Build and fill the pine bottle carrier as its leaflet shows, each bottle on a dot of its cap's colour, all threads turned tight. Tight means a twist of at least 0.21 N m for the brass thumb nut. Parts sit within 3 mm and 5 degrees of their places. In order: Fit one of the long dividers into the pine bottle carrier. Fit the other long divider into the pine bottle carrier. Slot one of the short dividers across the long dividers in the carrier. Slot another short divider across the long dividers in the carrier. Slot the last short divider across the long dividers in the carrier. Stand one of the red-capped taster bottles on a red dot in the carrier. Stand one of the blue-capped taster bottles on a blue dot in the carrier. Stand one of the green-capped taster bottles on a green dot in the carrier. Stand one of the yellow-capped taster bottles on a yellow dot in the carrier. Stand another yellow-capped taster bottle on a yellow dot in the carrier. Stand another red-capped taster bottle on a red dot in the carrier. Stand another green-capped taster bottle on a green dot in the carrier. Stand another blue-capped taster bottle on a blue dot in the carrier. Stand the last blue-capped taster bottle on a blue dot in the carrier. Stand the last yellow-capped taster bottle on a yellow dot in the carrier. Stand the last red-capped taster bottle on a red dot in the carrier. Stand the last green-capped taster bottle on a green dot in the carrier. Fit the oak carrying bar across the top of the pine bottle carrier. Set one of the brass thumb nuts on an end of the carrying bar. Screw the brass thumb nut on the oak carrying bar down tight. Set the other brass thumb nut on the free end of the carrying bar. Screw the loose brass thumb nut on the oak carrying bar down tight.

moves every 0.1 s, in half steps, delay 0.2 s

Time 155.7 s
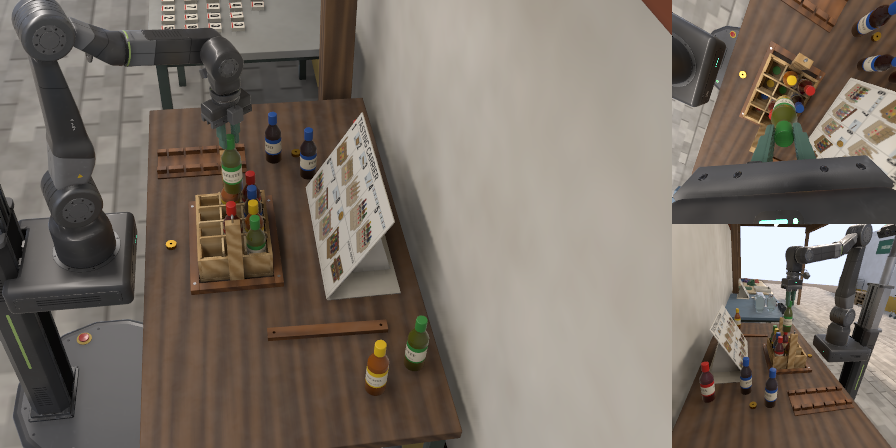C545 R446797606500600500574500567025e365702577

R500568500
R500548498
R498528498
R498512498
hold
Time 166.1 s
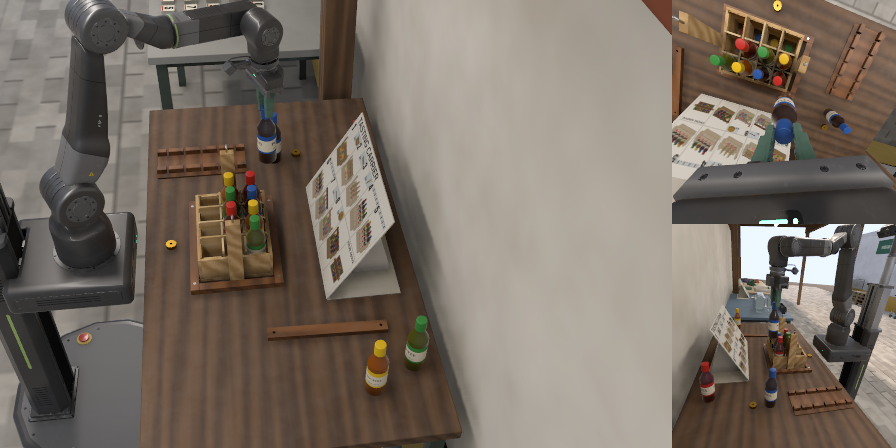C545 R467789629500600501444500583025e386708593

R470496400498464500500
R468496398500464500500
R469496396500464500500
R467498394498468500500
R466502398498472500500
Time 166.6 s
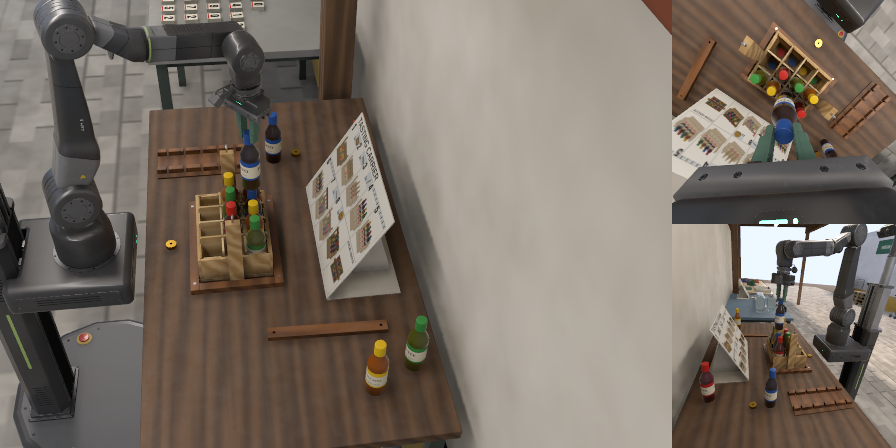C545 R458789599500600501417500556025e372703579

R467514412500478500500
R473530431500484500500
R482554458
R492572483498496500500
R498574496
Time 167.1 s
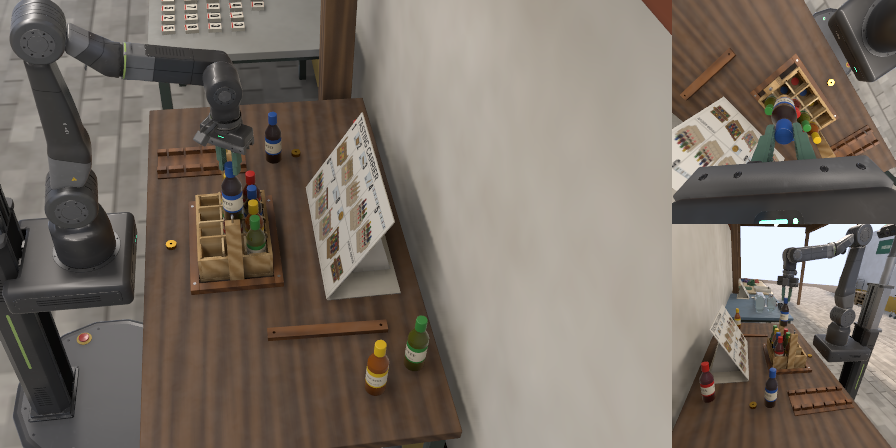C545 R450795579501600501408500540025e364702574

R500564500500500502500
R498542500
R498522500
hold
R498500500
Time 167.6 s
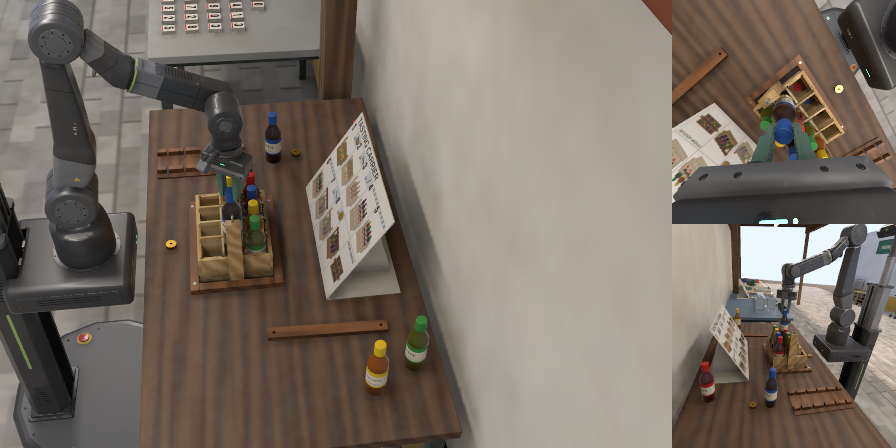C545 R450812578500600500408500539025e372703576

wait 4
R500498502
hold
hold
hold
R500504504
